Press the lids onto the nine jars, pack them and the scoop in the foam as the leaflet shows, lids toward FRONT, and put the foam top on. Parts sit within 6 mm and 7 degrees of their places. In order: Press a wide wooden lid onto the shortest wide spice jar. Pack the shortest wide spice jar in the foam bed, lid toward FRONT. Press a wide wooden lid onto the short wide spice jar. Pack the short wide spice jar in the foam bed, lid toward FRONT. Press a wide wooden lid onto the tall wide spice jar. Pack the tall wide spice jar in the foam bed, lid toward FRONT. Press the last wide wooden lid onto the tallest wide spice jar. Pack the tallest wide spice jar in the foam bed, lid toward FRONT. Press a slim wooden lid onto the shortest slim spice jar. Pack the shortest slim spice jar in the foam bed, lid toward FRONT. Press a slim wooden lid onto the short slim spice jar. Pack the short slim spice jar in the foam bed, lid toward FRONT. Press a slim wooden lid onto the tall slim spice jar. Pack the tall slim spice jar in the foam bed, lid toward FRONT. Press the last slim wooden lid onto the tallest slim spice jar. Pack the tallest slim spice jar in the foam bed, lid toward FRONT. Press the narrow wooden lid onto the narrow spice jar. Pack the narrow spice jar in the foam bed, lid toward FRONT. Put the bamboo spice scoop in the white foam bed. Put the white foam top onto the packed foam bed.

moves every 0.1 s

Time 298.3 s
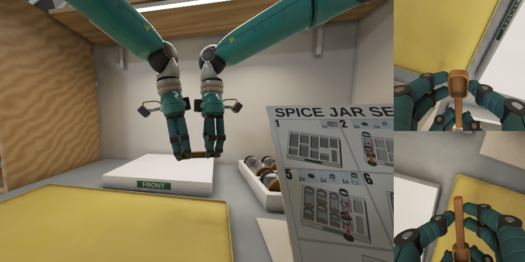C504 R507517337499600497519497402009t500487646i512513647m488513647e572437306 L489518334519598500486502599023t500519645i512478646m488479647e430430285

Rt500519491i500487494m500487494
Rt500517492
Rt500517492
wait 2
Lt500493498i500506499m500508498
Lt500498500i500501500m500502500
Lt500501500i500499500m500499500
Lt500502500i500498500m500498500
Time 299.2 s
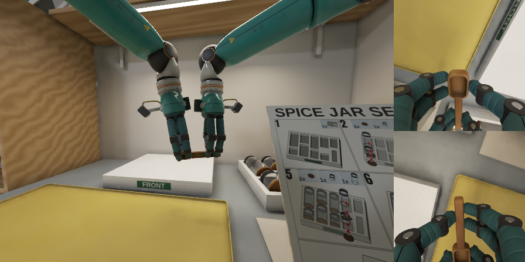C504 R507517337499600497519497402007t500488645i512512646m488512646e572437306 L489518334519598500486502599024t500520646i512478647m488479647e429430285

Lt500503500i500496500m500497500
Lt500507500i500495500m500495500
Lt500508500i500494500m500494500
Li500498500m500496500
Lm500498499
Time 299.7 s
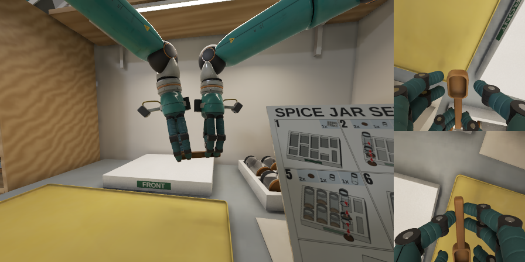C504 R507517337499600497519497402007t500488645i512512646m488512646e572437306 L489517334519598500486502599040t500529646i512471647m488472647e429430285

hold
L500498500
L498490500
L496482500
L496481500
R503500501500501500500 L493485501
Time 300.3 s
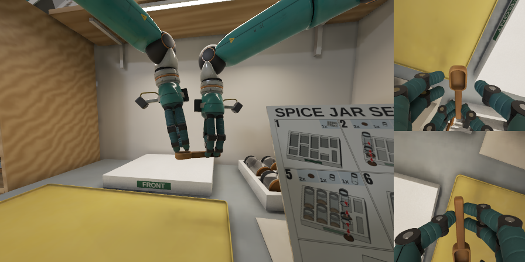C504 R507517337499600497519497402007t500488645i512512646m488512646e572437306 L488511334519598500486502599040t500529646i512472647m488472646e428427284

R513501504500506500500 L483494504501500501500
R526503507500511500500 L470504507502501501500
R539504510500517500500e526498492 L455511512502502502500
R548504513500522499500 L445513514503502502500
R553504515500525499500 L441514515503503503500
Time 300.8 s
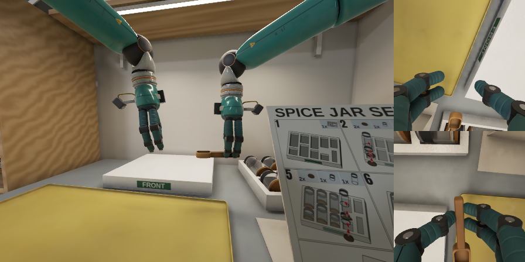C504 R524518342498600498494497400007t500488645i512512646m488512646e584436302 L469513338517598504488498599040t500529646i512472647m488472646e416429281

R557505516500527499500 L439514515503503503500e472510493
R558506516500528499500 L440514516503502503500e475511493
R557505516499528499500 L440514516504502503500e476512493
R557505516499528499500 L440515515503503503500
R557505516500529499500 L440513516503503503500
